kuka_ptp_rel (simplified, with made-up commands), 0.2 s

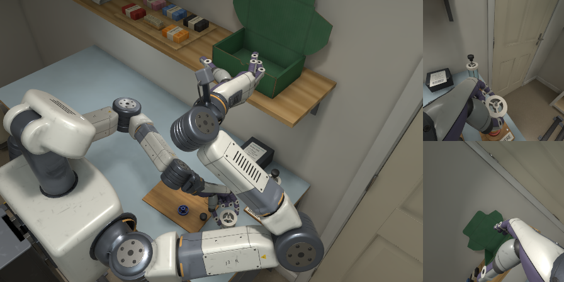R joints 100 45 -34 128 -126 93 -37, 453 -139 716, 63 78 0, 78 -63 -2, 96, tips 15 -12 123, 21 106 124, 4 106 125, -13 107 122, -28 104 102. L joints 73 7 -92 112 31 -63 113, 398 -223 201, -16 -59 -79, -97 26 0, 33, tips 14 -15 124, 15 -80 125, 7 -45 63, -10 -43 56, -22 -42 50. Torso joints 794. Camera -70 -534 1160, 52 43 -74, 67 -74 3

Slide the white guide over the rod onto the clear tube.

L: PTP_REL {A1 0.12, A2 -0.53, A3 -0.54, A4 -0.56, A5 0.21, A6 -0.64, A7 -0.53}
L: GRIP(17.1)
